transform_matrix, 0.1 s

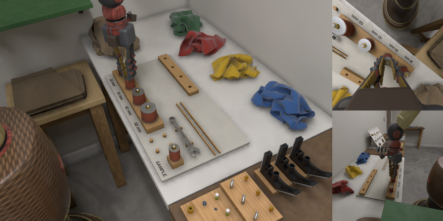R 509 148 103, 1 0 -100, -63 77 0, 20. Base. Camera 310 -681 705, 27 67 -69, 90 -43 -7
matrix: -0.775 -0.632 0.006 0.509 -0.632 0.775 -0.001 0.148 -0.003 -0.005 -1.000 0.103; gripper: 0.020
base: 0.000 0.000 0.000

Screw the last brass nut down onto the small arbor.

matrix: -0.387 -0.922 0.004 0.510 -0.922 0.387 0.000 0.148 -0.002 -0.004 -1.000 0.104
